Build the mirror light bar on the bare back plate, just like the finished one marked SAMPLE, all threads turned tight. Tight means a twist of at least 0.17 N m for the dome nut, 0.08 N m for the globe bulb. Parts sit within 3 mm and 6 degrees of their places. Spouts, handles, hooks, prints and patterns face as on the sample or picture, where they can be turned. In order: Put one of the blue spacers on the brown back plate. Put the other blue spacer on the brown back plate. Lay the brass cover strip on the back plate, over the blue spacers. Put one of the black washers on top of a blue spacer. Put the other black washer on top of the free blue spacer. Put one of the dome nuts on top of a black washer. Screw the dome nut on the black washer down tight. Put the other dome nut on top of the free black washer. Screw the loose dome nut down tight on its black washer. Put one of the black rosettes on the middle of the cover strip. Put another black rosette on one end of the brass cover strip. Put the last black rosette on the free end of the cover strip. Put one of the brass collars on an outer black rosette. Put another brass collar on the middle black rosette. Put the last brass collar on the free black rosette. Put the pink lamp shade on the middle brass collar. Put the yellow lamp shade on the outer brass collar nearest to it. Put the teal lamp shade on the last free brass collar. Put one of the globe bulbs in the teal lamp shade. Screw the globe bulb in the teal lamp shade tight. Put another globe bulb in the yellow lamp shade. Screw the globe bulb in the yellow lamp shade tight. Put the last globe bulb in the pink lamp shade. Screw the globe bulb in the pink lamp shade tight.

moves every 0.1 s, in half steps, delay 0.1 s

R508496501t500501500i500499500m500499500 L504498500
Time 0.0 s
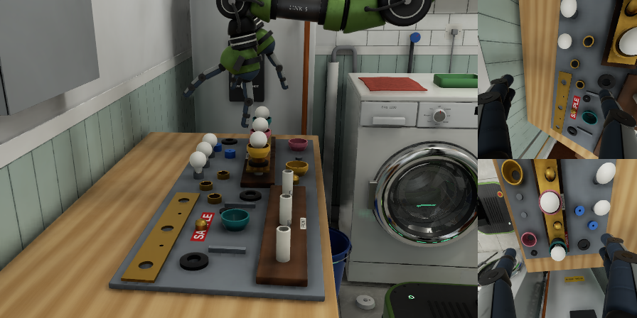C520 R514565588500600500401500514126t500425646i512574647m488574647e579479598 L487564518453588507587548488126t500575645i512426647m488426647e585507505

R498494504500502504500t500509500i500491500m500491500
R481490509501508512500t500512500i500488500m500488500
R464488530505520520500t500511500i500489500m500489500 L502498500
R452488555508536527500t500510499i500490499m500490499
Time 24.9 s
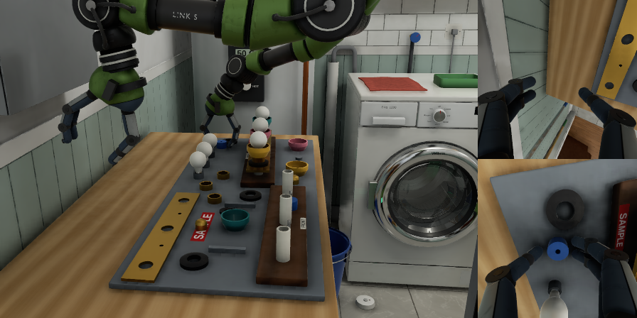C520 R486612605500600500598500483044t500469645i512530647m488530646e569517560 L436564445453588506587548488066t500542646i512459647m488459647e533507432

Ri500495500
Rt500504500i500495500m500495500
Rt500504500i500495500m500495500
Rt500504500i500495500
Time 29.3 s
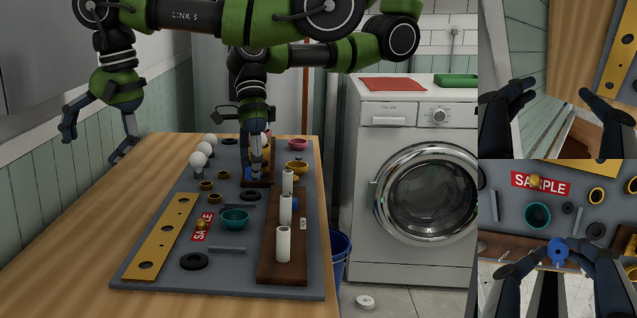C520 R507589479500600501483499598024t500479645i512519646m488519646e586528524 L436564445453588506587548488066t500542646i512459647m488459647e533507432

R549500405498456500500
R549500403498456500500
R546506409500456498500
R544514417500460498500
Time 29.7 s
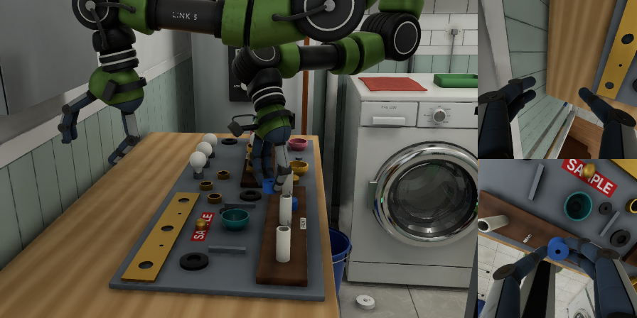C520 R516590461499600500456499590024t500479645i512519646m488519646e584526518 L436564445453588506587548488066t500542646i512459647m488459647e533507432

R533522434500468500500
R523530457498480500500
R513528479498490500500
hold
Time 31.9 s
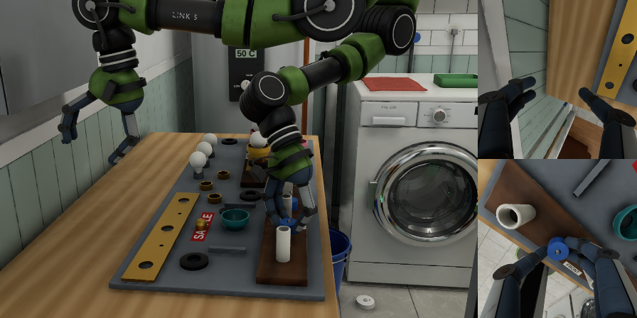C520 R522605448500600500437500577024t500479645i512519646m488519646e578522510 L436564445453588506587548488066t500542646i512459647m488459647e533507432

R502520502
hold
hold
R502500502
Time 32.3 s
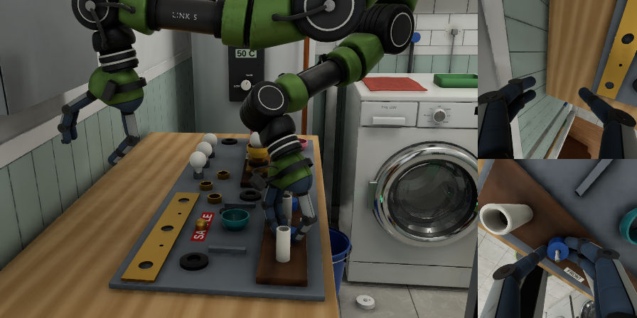C520 R522608448500600500437500577024t500479645i512519646m488519646e577522509 L436564445453588506587548488066t500542646i512459647m488459647e533507432

hold
Rt500507498i500494499m500494498 L502498502500502500500
Rt500502499i500498499m500498499 L506502504500510498500
R502500502500498500500t500499500i500501500m500501500 L508508505498524496500
Rt500498500i500502500m500502500 L514516507498542494500
R502498500t500497500i500504500m500504500 L517520509497556492500
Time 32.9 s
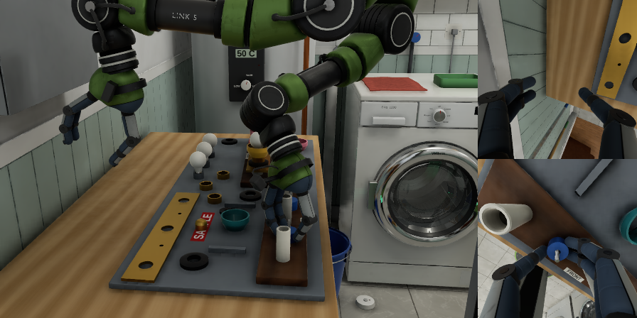C520 R522608448500600500437500577026t500477645i512520646m488520646e577522509 L437565445454588509587547483066t500542646i512459647m488459647e533507432

R502482500t500496500i500505500m500505500 L521526513495568492500
R502462502t500494500i500507500m500507500 L521528515495576492500
R504434504500502500500t500496500 L523532518493580489500
R505416512500504500500 L525532518491580491500
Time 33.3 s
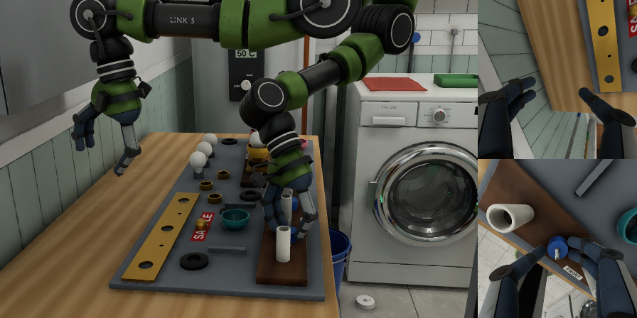C520 R522605448500600500436500577035t500473645i512525646m488525646e577522509 L440570447466591523575542449066t500542646i512459647m488459647e532505432

R508406535500510500500 L525532518489580491500
R512410561500516500500 L525530518488580493500
R516436591500524500500 L523530518488582495500
R521468612500528500500 L525532520488582497500
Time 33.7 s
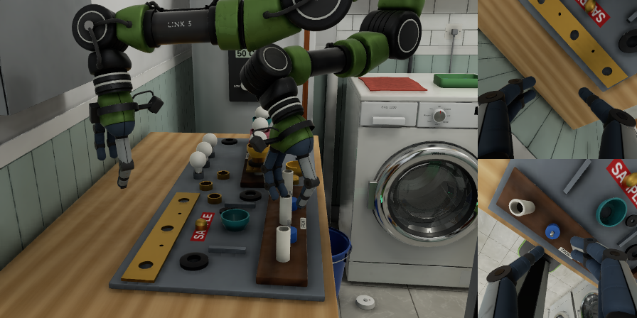C520 R523590453500600500440500580040t500471645i512528646m488528646e584526515 L444576450485594530542534416066t500542646i512459647m488459647e529503435

R522494624500532500500 L525532520486580499500
R521508628500532500500 L525532520486580501500
R521512628500532500500 L525532518486580503500
R522514626502532500500 L525532518488582503500
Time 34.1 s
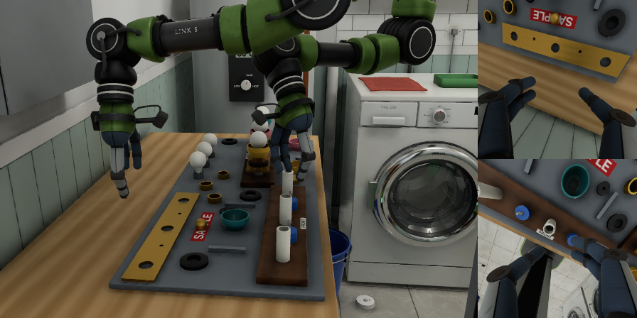C520 R526586474500600499456500590040t500471645i512528646m488528646e597530527 L448582454501596526495526404066t500542646i512459647m488459647e531504438

R524514624502534500500 L525530518488580505500
R522514624502534500500 L527532518487580507500
R522514626502532500500 L525532518489580509500
R522514626502532500500 L525532518491580509500
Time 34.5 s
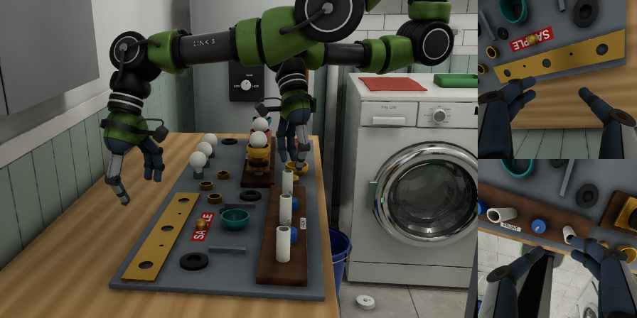C520 R529589497500600499476501597040t500471645i512528646m488528646e610531533 L452588457510598515448518417066t500542646i512459647m488459647e537509440

R522514624502532500500 L525532518493580512500
R520514624502532500500 L527532518493580512500
R520516624502532500500 L527534518495580512500
R520516626502534500500 L525532518495580514500
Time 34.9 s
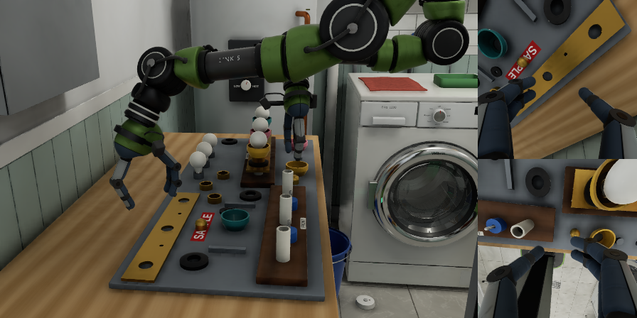C520 R533592520500600499496501600040t500471645i512528646m488528646e619531533 L457595460509599505413510452066t500542646i512459647m488459647e547516440

R522514626502534500500 L523530514497574514500
R520514626502532500500 L521528511499566512500
R520514626502532498500 L517524509501550508500
R520514626502532498500 L512520505502536506500
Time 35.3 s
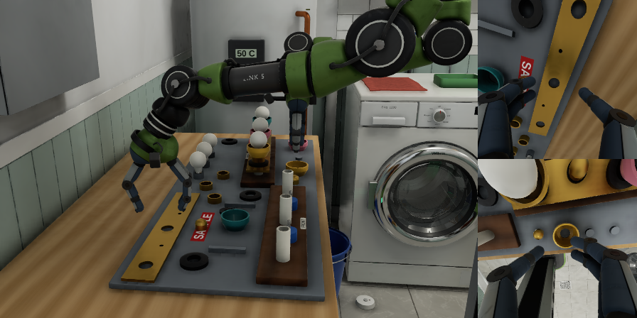C520 R537594542499600499517501598040t500471645i512528646m488528646e620531529 L461600463503600500400503498066t500542646i512459647m488459647e556522437

R520514626502532500500 L508512503
R520514626502532500500 L504506500500508502500
R520514626502532500500
R519514628502532500500
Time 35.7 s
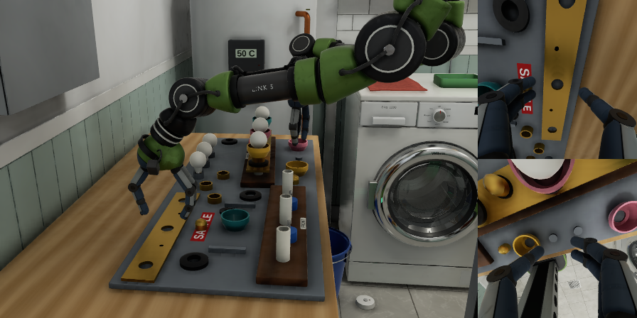C520 R540597565500600499537501593040t500471645i512528646m488528646e615531530 L462603464500600500401500514066t500542646i512459647m488459647e558523436

R519514628502534498500
R520512626502534498500
R520512626502532498500
R520512622502532500500
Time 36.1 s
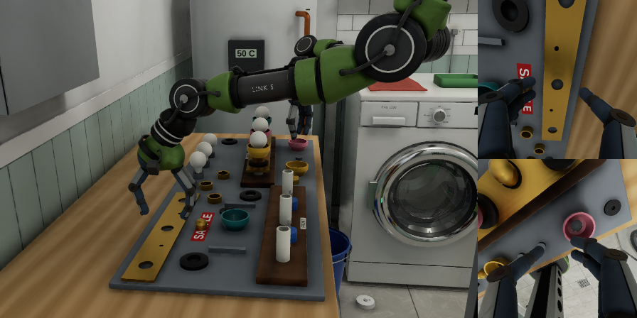C520 R544600588500600499556501583040t500471645i512528646m488528646e607531537 L462603464500600500401500514066t500542646i512459647m488459647e559523436

R518512613502530500500
R517512597502526500500
R513510575502520500500
R511510551502514500500
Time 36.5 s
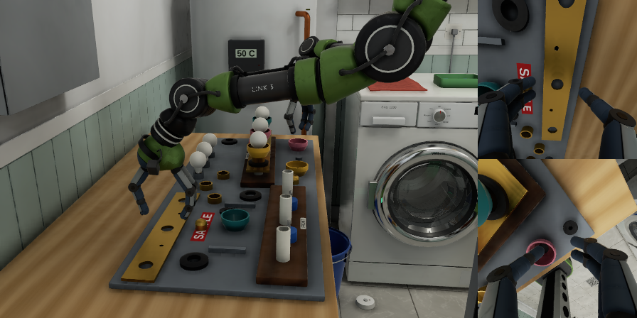C520 R547603609500600499570501571040t500471645i512528646m488528646e602530549 L462603464500600500401500514066t500542646i512459647m488459647e559523436

R506504526
hold
hold
R500498498 L502498498
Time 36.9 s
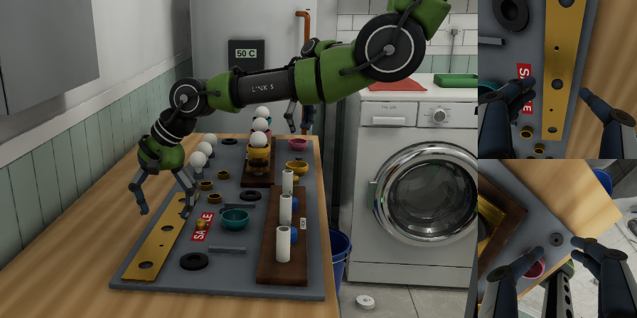C520 R548604616500600499574501567040t500471645i512528646m488528646e600529553 L462603464500600500401500514066t500542646i512459647m488459647e559523436

hold
L502500498
L502510498
R502498498 L500520498
L500532498
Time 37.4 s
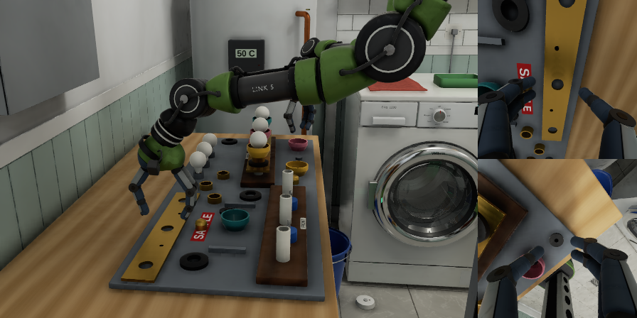C520 R548604616500600500574500567040t500471645i512528646m488528646e600529553 L462604464500600500401500514066t500542646i512459647m488459647e558523436

L500536500
L502534498
L502526498502502500500
L502514498
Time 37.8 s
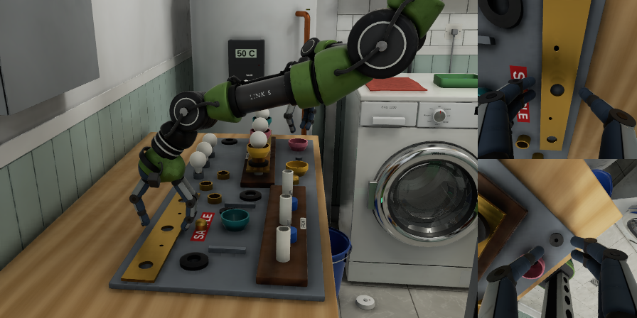C520 R548604616500600500574500567040t500471645i512528646m488528646e600529553 L462610464500600500401500514066t500542646i512459647m488459647e556521437

hold
L502500498500500500500
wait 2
Lt500496500i500504500m500504500
Lt500488500i500512500m500512500
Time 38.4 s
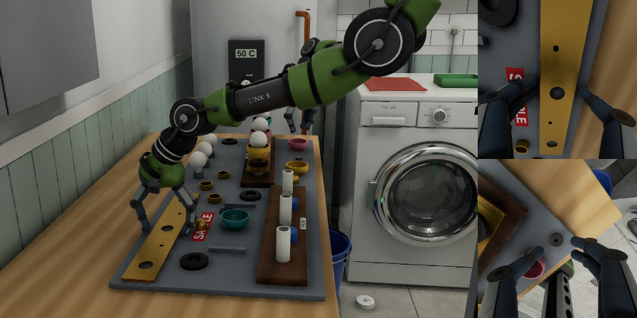C520 R548604616500600500574500567040t500471645i512528646m488528646e600529553 L462612464500600500401500514066t500542646i512459647m488459647e554521437

hold
Lt500488500i500512500m500512500
Lt500498499i500501499m500501499
Lt500492498i500506499m500506499
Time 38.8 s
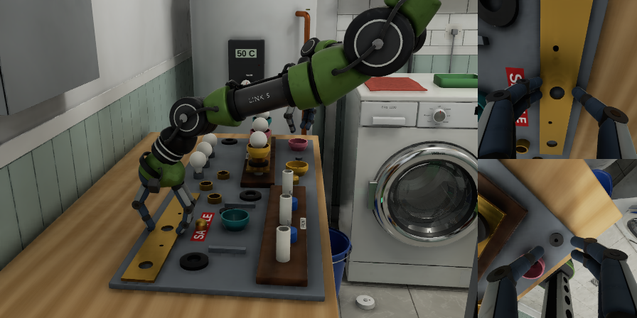C520 R548604616500600500574500567040t500471645i512528646m488528646e600529553 L462612464500600500401500514043t500530646i512470647m488470647e555521437

Lt500492498i500507499m500507499
Lt500491498i500507499m500507499
Li500507499m500507499
Lt500490498i500508499m500508499
Li500508498m500508498
Lt500489497i500509498m500509498
Lt500488497i500510498m500510498
L502500498t500487496
L502496498t500486496i500511497m500511497
L504486498
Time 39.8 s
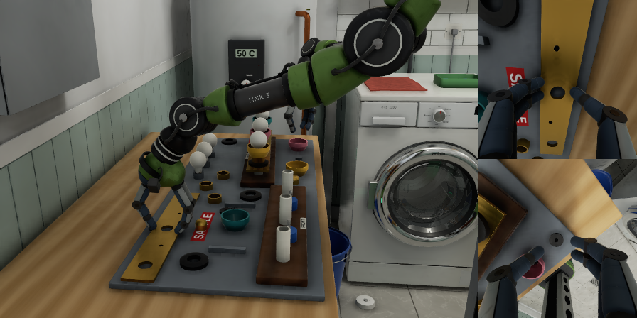C520 R548604616500600500574500567040t500471645i512528646m488528646e600529553 L462612464500600500401500514039t500528645i512472647m488472647e554521437

L510470499t500484495i500512497m500512497
L528452500
L550444499
L578444499
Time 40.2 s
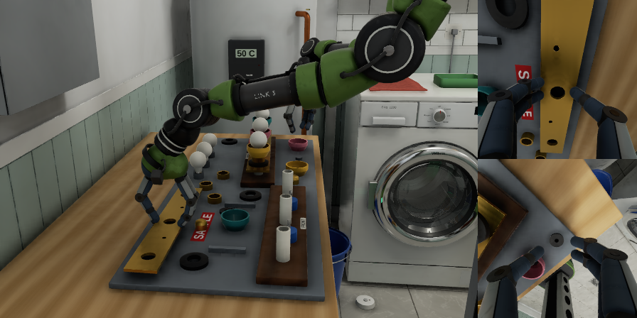C520 R548604616500600500574500567040t500471645i512528646m488528646e600529553 L465607464500600500401500514039t500528645i512472647m488472647e559523436

L594448500
L606452501
L608456501
L608458499
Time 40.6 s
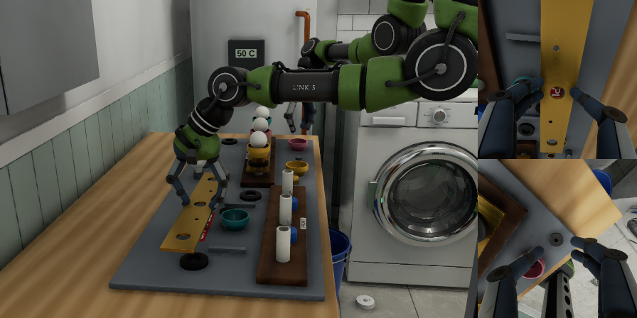C520 R548604616500600500574500567040t500471645i512528646m488528646e600529553 L482598464500600500401500514039t500528645i512472647m488472647e577529431

L606458501
L598462501
L584466500
L564476500500498498500
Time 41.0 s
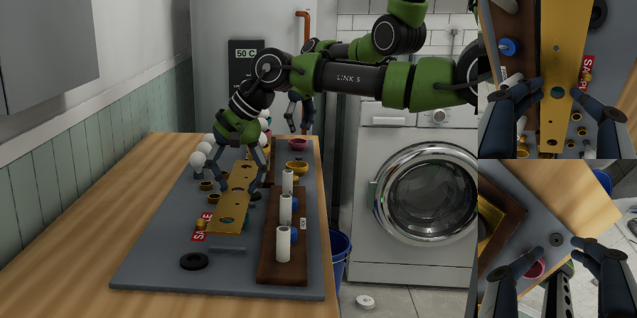C520 R548604616500600500574500567040t500471645i512528646m488528646e600529553 L500591465500600500401500514039t500528645i512472647m488472647e594531425

L544482499
L524490500
L510494499500500500500
hold
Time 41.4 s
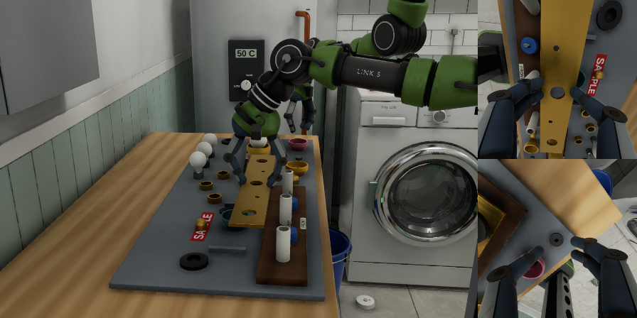C520 R548604616500600500574500567040t500471645i512528646m488528646e600529553 L508588465500600500401500514039t500528645i512472647m488472647e601531421

hold
L514498497
L528500494
L543500493
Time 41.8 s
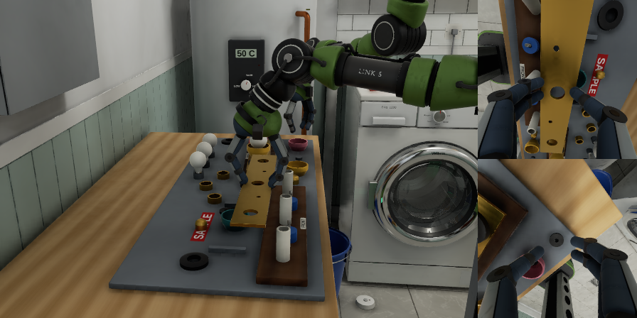C520 R548604616500600500574500567040t500471645i512528646m488528646e600529553 L509588465500600500401500514039t500528645i512472647m488472647e601531421

L549502493
L553502492
L553504492
L541508493
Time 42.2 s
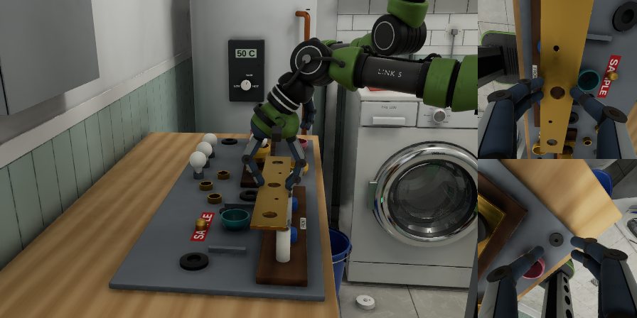C520 R548604616500600500574500567040t500471645i512528646m488528646e600529553 L517589464500600500401500514039t500528645i512472647m488472647e608530417

L528514496
L514510497
L506504498
hold
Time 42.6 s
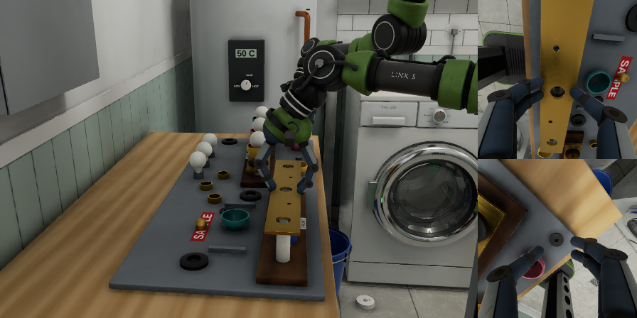C520 R548604616500600500574500567040t500471645i512528646m488528646e600529553 L522591463500600500401500514039t500528645i512472647m488472647e612530413

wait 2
L502500498
L502506498502500500500
L502510498
L502514498
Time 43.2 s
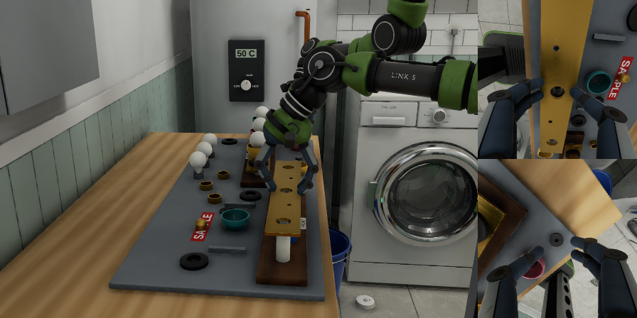C520 R548604616500600500574500567040t500471645i512528646m488528646e600529553 L522592463500600500401500514039t500528645i512472647m488472647e612530413

L502518498
L502522498
L502528498
L502534500
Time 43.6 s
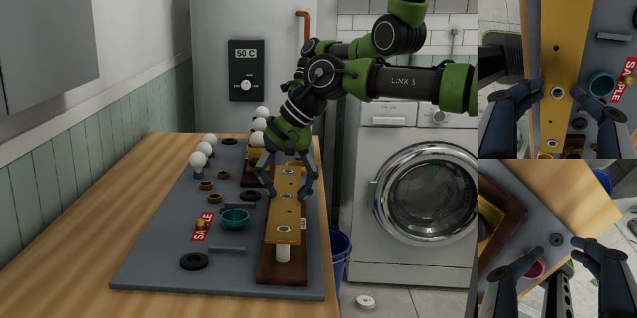C520 R548604616500600500574500567040t500471645i512528646m488528646e600529553 L522595463500600501401500514039t500528645i512472647m488472647e612530413

L502534500
L502530500
L502518498
hold
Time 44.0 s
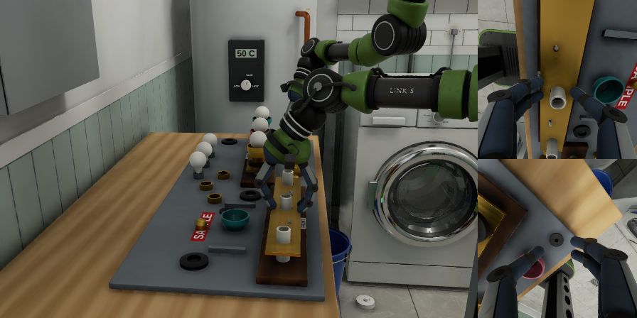C520 R548604616500600500574500567040t500471645i512528646m488528646e600529553 L522602463500600501401500514039t500528645i512472647m488472647e611530414

hold
L502502498
Lt500490497i500509498m500508498
Lt500500499i500500499m500500499
L502498498t500507501i500494500m500494500
L502482498t500509501i500493500m500493500
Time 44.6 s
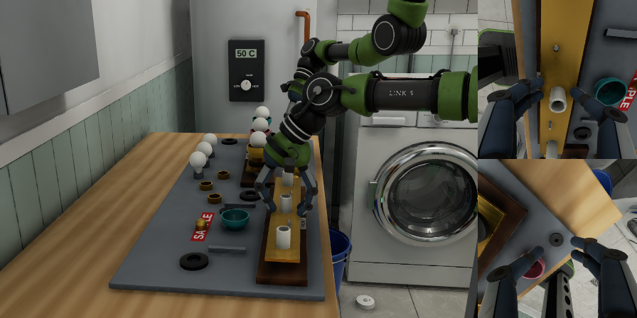C520 R548604616500600500574500567040t500471645i512528646m488528646e600529553 L522603463500600501401500514040t500528645i512472646m488472646e610530414

L500462498i500493500
L494436504t500504500i500497500
L483422513t500501500m500499500
L453436537500504500500
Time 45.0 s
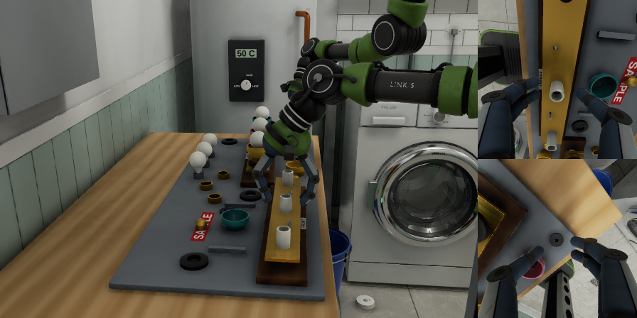C520 R548604616500600500574500567040t500471645i512528646m488528646e600529553 L521595464500600501401500514055t500537646i512465646m488465647e611530414

L424466561
L403488576500506500500
L396498581500506500500
L398504579500508500500
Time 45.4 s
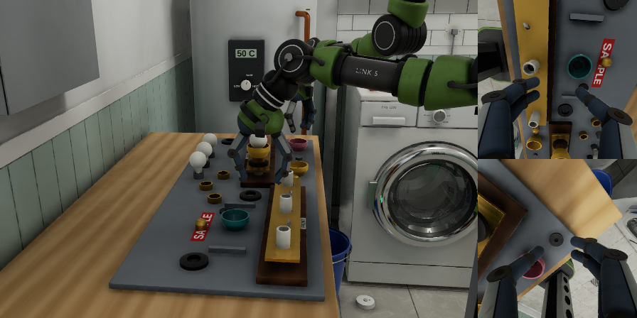C520 R548604616500600500574500567040t500471645i512528646m488528646e600529553 L508589474500600501401500516055t500537646i512465646m488465647e599531422

L409514574
L438542550500504502500
L470568526
L494572506
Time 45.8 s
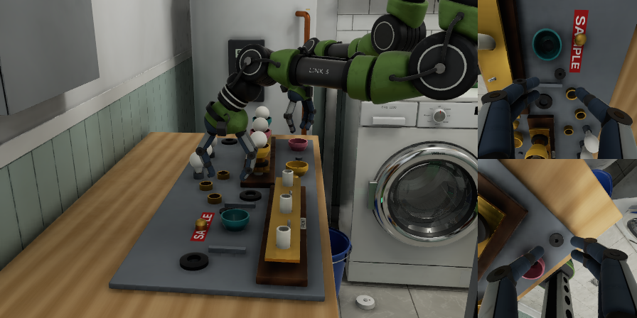C520 R548604616500600500574500567040t500471645i512528646m488528646e600529553 L492594487500600500402501520055t500537646i512465646m488465647e581530434

L500558498
L500532498
hold
L502502498
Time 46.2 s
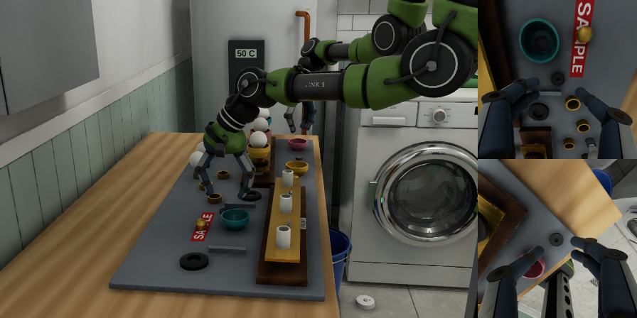C520 R548604616500600500574500567040t500471645i512528646m488528646e600529553 L492604487500600500402500520055t500537646i512465646m488465647e579529436

hold
hold
hold
L500508496t500496500i500504500m500504500
L500520496t500495500i500505500m500505500
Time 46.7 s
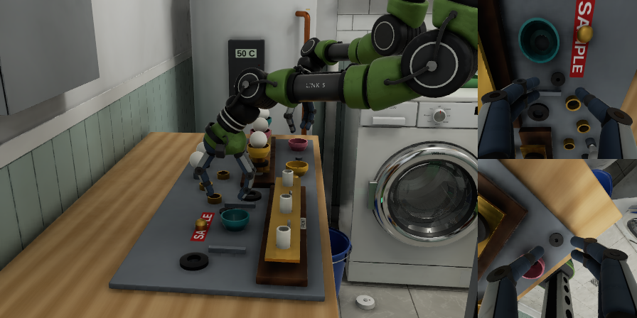C520 R548604616500600500574500567040t500471645i512528646m488528646e600529553 L492604487500600500402500520054t500536646i512465646m488465647e579529435

L500532496t500495500m500505500
L500536498t500495500i500505500m500504500
L500534498t500492498i500506499m500506499
L502526498t500498500i500502500m500502500
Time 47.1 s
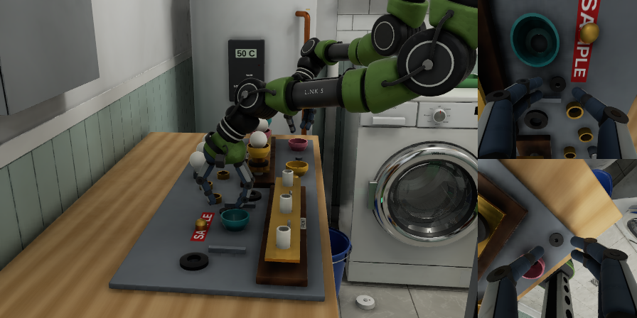C520 R548604616500600500574500567040t500471645i512528646m488528646e600529553 L492610487500600500402500520043t500530646i512470646m488470647e578529436

L502514498
hold
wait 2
Lt500495500i500505500m500505500
hold
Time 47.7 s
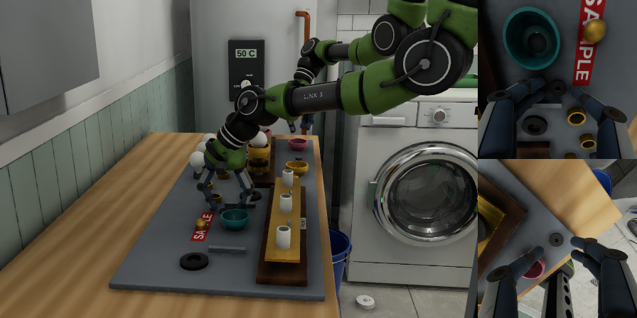C520 R548604616500600500574500567040t500471645i512528646m488528646e600529553 L492613487500600500402500520040t500529646i512472646m488472647e577528437

Lt500495500m500505500
Lt500495500i500505500m500505500
Lt500495500i500505500m500505500
Lt500495500m500505500
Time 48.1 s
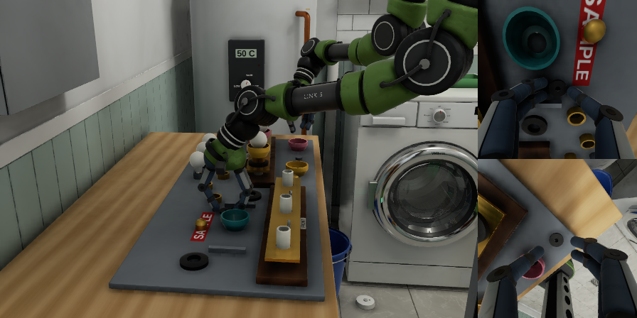C520 R548604616500600500574500567040t500471645i512528646m488528646e600529553 L492613487500600500402500520029t500523646i512477646m488478647e577528437

Lt500495500i500505500m500505500
Lt500495500i500505500m500505500
Lt500495500m500505500
Lt500499500i500505500m500505500
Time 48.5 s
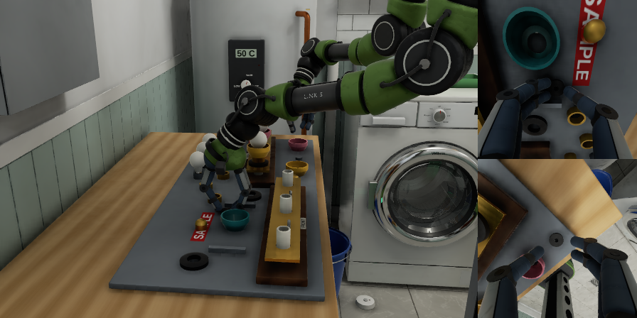C520 R548604616500600500574500567040t500471645i512528646m488528646e600529553 L492613487500600500402500520018t500518646i512483646m488483647e577528437

Li500505500m500505500
Lt500498500i500501500m500501500
Lt500494498i500503498m500503498
Lt500490496i500505497m500506497
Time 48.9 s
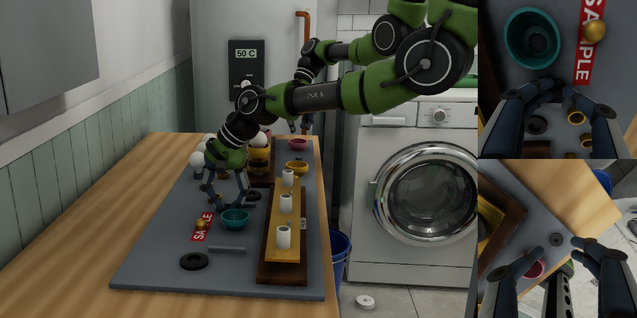C520 R548604616500600500574500567040t500471645i512528646m488528646e600529553 L492612487500600500402500520013t500516646i512485647m488486647e577528437

Lt500489495i500508497m500509496
hold
L500490498m500509497
L500474498
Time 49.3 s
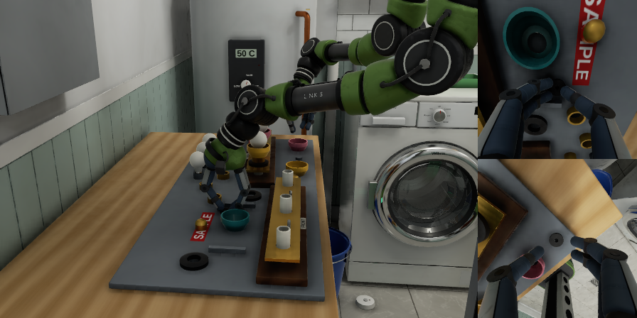C520 R548604616500600500574500567040t500471645i512528646m488528646e600529553 L492612487500600500402500520011t500514645i512485646m488485647e577528437

L507450490500498500500
L518428477500492500500
L537424454500484500500
L557438428500476500500
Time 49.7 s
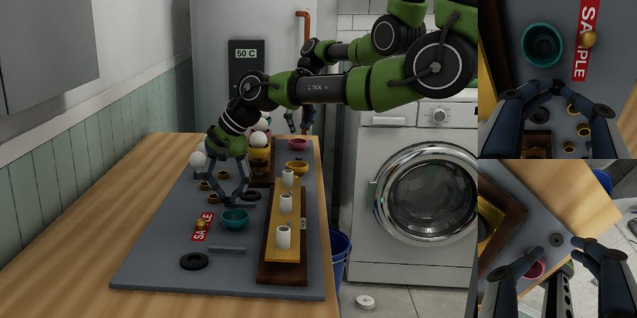C520 R548604616500600500574500567040t500471645i512528646m488528646e600529553 L493603485500600500401500517011t500513645i512485647m488485647e580529435

L572456409500468498500
L579466399500464498500
L579470395500462500500
L581472395500462500500
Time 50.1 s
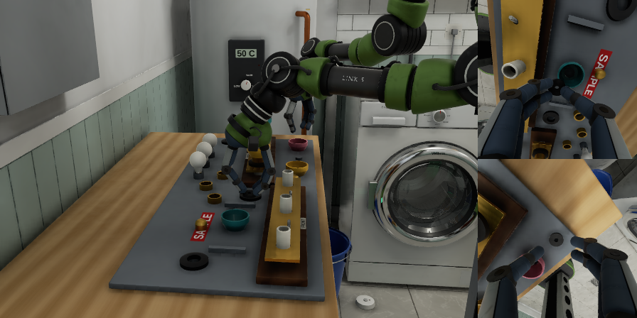C520 R548604616500600500574500567040t500471645i512528646m488528646e600529553 L506595469500600501400500498011t500513645i512485647m488485647e594531425

L577480401498464500500
L570490411498468498500
L555506430498476498500
L533522456500486500500
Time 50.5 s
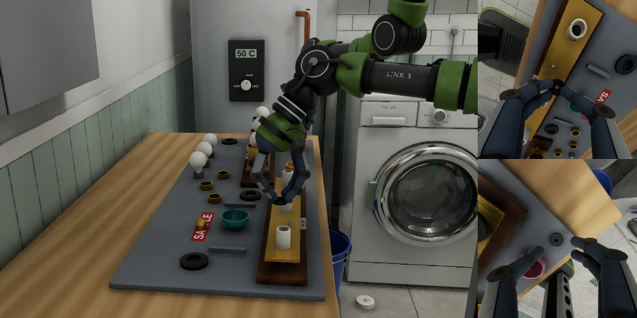C520 R548604616500600500574500567040t500471645i512528646m488528646e600529553 L519591451500600501403500476011t500513645i512485647m488485647e611530416

L515526479500492500500
L507516492
hold
L502500498498500500500
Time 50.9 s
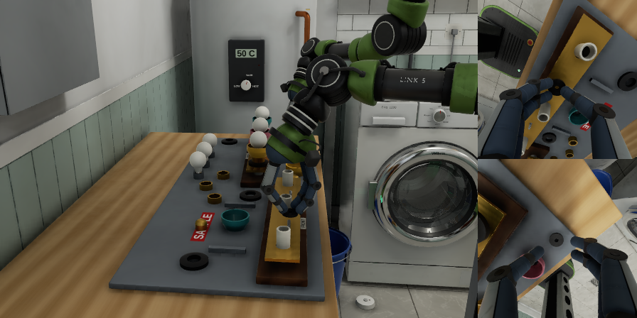C520 R548604616500600500574500567040t500471645i512528646m488528646e600529553 L522595448500600501404500471011t500513645i512485647m488485647e615529414

hold
hold
hold
L500504500
L498508500
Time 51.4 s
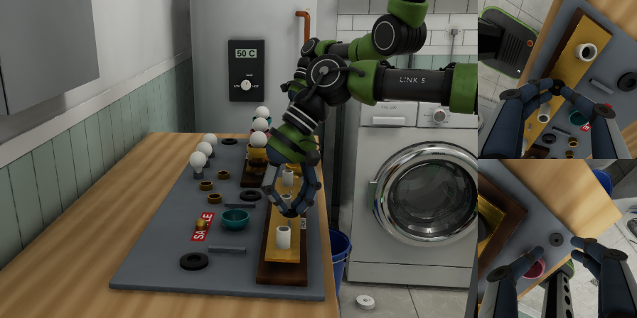C520 R548604616500600500574500567040t500471645i512528646m488528646e600529553 L522595447500600500404500471011t500513645i512485647m488485647e615529414

L498514500
L500516500
L502518498
L502518498
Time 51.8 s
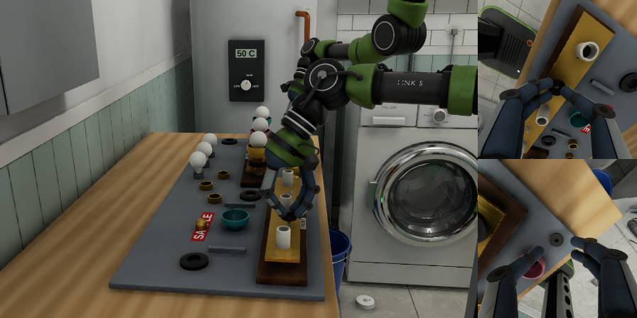C520 R548604616500600500574500567040t500471645i512528646m488528646e600529553 L522597448500600500404500471011t500513645i512485647m488485647e614529414

L502520498
L500520498
L500514498
L502506498
